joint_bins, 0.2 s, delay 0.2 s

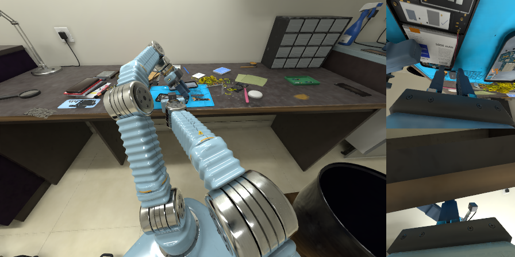R joints -80 59 -17 65 -75 11 85, 374 500 25, 56 79 -26, -81 58 0, 0. L joints 47 15 12 61 19 96 -93, 461 486 24, 33 -52 -79, 84 55 0, 30. Torso joints 198. Camera 32 57 347, 54 48 -69, 67 -75 0

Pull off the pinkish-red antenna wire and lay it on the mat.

128 128 128 128 128 128 128 0 130 127 127 121 126 134 125 82 128
